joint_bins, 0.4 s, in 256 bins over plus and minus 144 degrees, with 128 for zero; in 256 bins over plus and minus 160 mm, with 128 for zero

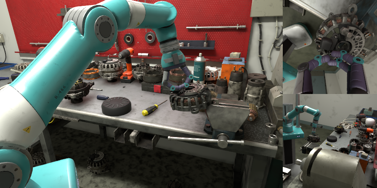R joints -29 45 50 -49 103 14, 525 187 180, 15 -25 -96, 95 -23 21, 0, tips 0 -7 109, 10 10 111, -10 1 107. Torso joints 587. Camera 202 -319 409, 33 87 -37, 93 -37 -5

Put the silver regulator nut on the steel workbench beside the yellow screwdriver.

128 128 126 127 131 126 1 128 128 128 128 128 128 128 128 128 128
